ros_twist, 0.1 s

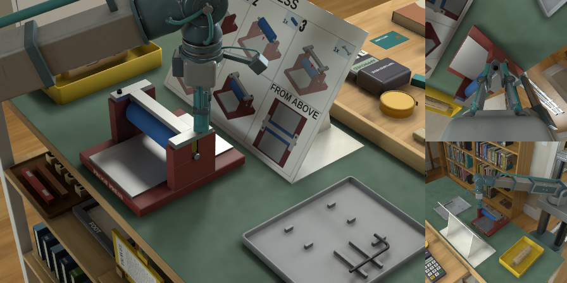R 668 -319 143, 0 1 -100, -71 -71 -1, 16. Base. Camera 70 -1090 832, 50 62 -60, 78 -62 0

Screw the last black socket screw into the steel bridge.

twist: {linear: {x: 0.000, y: 0.000, z: 0.000}, angular: {x: 0.00, y: 0.00, z: 0.00}}
gripper: {position: 0.016}
cmd_vel: {linear: {x: 0.000, y: 0.000}, angular: {z: 0.00}}
